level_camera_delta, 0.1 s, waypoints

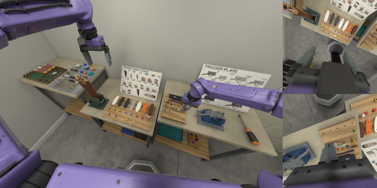R 291 548 332, -1 100 0, -89 -1 45, 3. L -215 271 440, 0 100 0, 100 0 -9, 94. Base. Camera 1528, 0 77 64, 100 0 0

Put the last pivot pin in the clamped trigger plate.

R602482485499533499497 L499500500 B500500501
